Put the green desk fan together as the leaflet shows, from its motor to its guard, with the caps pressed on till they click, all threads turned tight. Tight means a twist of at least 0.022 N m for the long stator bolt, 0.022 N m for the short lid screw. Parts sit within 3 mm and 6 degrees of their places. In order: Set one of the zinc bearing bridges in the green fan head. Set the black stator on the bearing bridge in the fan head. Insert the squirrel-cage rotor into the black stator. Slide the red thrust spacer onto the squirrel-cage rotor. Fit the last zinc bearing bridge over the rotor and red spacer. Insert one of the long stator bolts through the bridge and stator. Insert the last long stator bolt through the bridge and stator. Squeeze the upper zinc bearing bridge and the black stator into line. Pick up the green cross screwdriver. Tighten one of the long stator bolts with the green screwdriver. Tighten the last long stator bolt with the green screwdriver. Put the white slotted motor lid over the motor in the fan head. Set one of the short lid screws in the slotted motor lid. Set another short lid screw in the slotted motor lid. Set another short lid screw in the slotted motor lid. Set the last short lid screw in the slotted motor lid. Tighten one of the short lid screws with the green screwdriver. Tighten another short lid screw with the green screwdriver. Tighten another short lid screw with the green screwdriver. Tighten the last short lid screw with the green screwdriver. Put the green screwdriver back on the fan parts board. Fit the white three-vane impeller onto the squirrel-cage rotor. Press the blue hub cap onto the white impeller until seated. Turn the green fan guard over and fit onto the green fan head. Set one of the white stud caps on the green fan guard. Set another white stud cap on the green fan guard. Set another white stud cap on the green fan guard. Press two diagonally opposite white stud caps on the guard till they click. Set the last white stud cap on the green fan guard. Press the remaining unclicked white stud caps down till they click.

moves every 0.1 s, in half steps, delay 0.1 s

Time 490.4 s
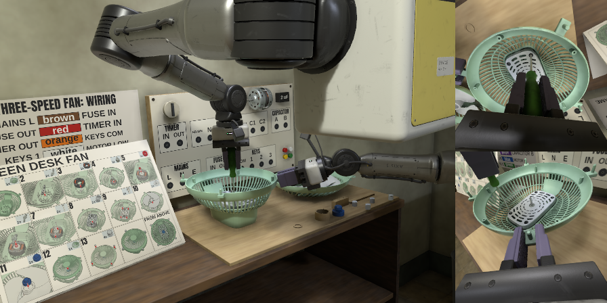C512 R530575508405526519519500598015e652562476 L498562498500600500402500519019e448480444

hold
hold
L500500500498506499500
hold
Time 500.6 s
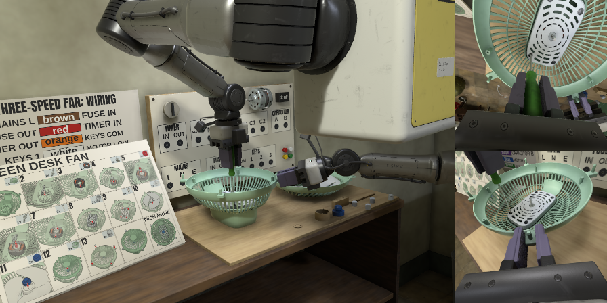C512 R530575508405526519519500598015e652562476 L497561499500600500559500581019e453471446

L498500496500380500500
L501500496500386500500
L501498498500420500500e508486503
L500498500500458500500
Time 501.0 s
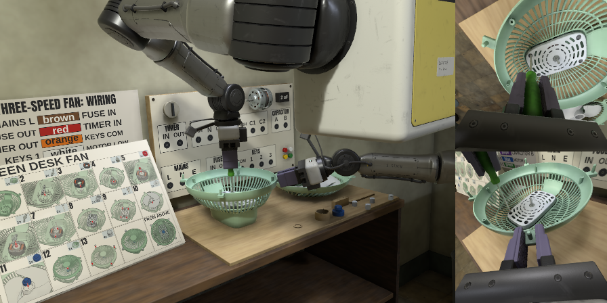C512 R530575508405526519519500598015e652562476 L497561499500600500480500598019e454469447

L500500500500484500500
hold
hold
hold
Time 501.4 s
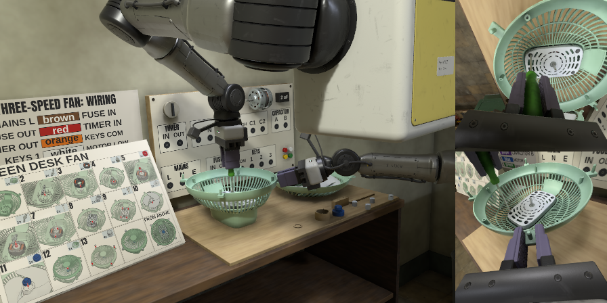C512 R530575508405526519519500598015e652561476 L497561499500600500469500595019e454468447

L499500502
L500502503
L500504503
L502504501500508500500
L499504502500548500500
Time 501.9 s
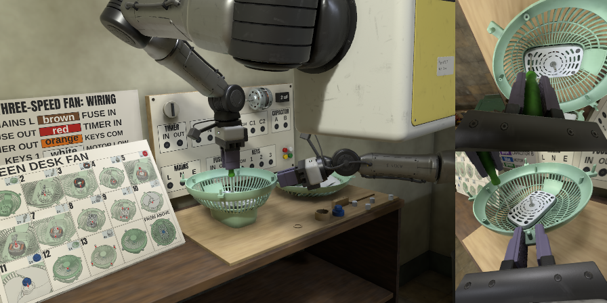C512 R530575508405526519519500598015e652561476 L497562499500600500471500596019e455469447

L500502500500594500500e494514498
L499502502500618500500
L500502503500624500500e494516498
L502502504500624500500
